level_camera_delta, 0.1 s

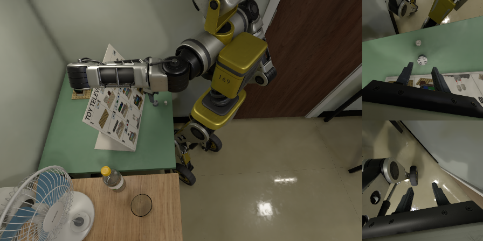R 284 1100 869, 0 100 0, 48 0 88, 48. L -103 843 639, 0 100 0, -34 0 -94, 48. Base. Camera 1677, 3 86 51, 100 -4 0

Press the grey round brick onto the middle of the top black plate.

R500500500 L501512499500500500500 B500500500
